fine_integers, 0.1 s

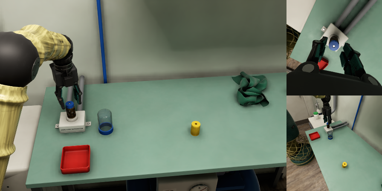R 700 -3 1035, 0 0 -100, 86 -52 0, 50. Camera -5 -762 1824, 68 41 -61, 52 -86 0
70035,-347,103501,27349,15414,-95,5038

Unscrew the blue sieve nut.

69897,-1,102279,28700,12721,36,1038
